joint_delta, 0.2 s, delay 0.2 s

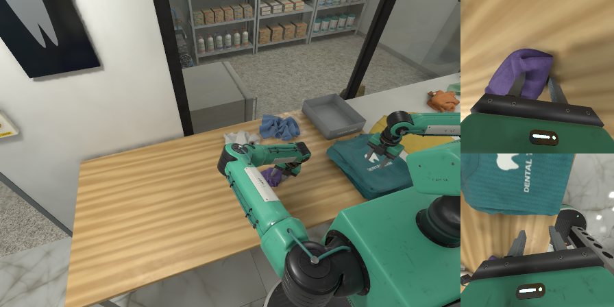R joints 108 71 -115 131 -90 80 -52, 419 -321 200, -1 0 -100, -94 -35 1, 49. L joints 84 8 -114 84 72 -79 49, 592 19 23, 18 28 -94, -52 -78 -34, 50. Torso joints 673. Base. Camera -24 441 990, 64 -19 -74, -30 -95 -2

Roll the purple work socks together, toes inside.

L500502498499497500498488 B500500500
